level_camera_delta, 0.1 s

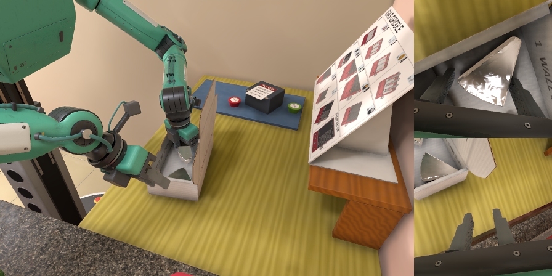R -104 429 403, 52 82 23, 80 -37 -48, 30. L -69 597 702, 10 99 9, 71 0 -71, 84. Base. Camera 617, 0 61 79, 100 0 0

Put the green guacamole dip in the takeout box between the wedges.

R500500500500500500500 L500499500 B500500500
